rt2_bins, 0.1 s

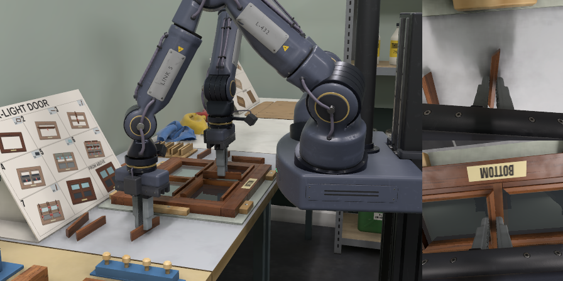R 322 -68 53, -3 1 -100, 22 98 0, 11. L 467 250 23, 0 0 -100, -93 36 0, 11. Base. Camera 200 1331 460, 11 -97 -22, -99 -11 -1

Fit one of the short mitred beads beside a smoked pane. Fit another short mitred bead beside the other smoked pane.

0 129 128 127 128 128 128 255 128 128 128 128 128 128 255 128 128 128
